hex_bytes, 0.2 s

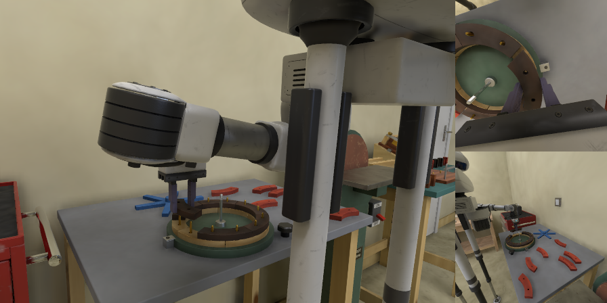R -108 255 732, 0 100 0, -82 0 -57, 37. Base. Camera 351, 0 15 99, 100 -3 0

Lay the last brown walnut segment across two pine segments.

8257F17FF7FF8027E2C09800800800
